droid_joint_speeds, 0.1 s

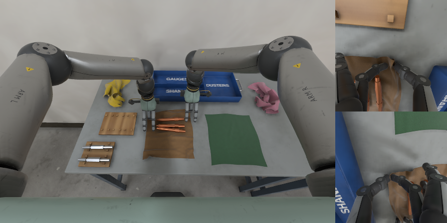R joints 93 10 -126 65 -61 22 -32, 605 -122 30, -9 0 -100, -100 0 9, 0, tips 0 -10 145, 23 77 145, 0 5 145, -23 77 145. L joints 90 14 -120 76 -61 7 -26, 577 94 16, 0 0 -100, 100 -1 0, 13, tips 0 16 143, 23 -100 131, 0 -14 145, -23 -100 131. Torso joints 816. Base. Head 0 54. Camera 129 0 673, 58 0 -82, 0 -100 0

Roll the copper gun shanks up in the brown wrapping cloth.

[0.00, -0.01, 0.00, -0.01, 0.00, 0.01, 0.00, 1.00, 0.000, 0.000, 0.000, 0.000, 0.000, 0.000, 0.000, 0.000, 0.000, 0.000, 0.000, 0.000, -0.01, 0.01, 0.00, 0.03, 0.00, -0.02, 0.02, 0.82, 0.000, 0.012, 0.001, 0.000, 0.000, 0.000, 0.000, 0.000, 0.000, 0.000, 0.000, 0.000, 0.000, 0.000, 0.000, 0.00, 0.00, 0.00]
